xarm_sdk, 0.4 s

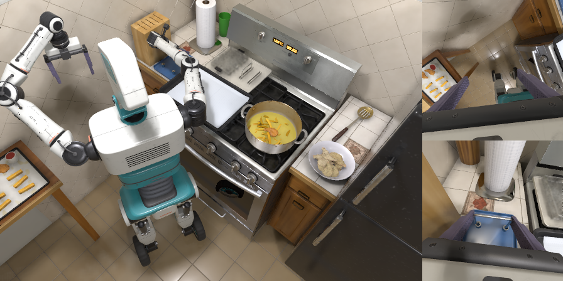R 706 -430 986, 29 -66 -69, -92 -40 0, 95. L 411 157 1261, 0 0 -100, 0 -100 0, 128. Base. Camera -727 76 2227, 51 -26 -82, -43 -90 2
right.set_servo_cartesian([706.1, -429.8, 986.4, -179.9, -46.1, -66.6])
right.set_gripper_position(629)
left.set_servo_cartesian([411.4, 157.1, 1261.2, 179.9, 0.0, 0.0])
left.set_gripper_position(850)
base.move(0.0, 0.0, 0.0)

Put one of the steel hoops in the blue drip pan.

right.set_servo_cartesian([705.6, -431.7, 979.7, -179.8, -46.0, -66.4])
right.set_gripper_position(562)
left.set_servo_cartesian([411.2, 157.0, 1261.1, 180.0, 0.0, 0.0])
base.move(0.0, -0.1, 0.0)
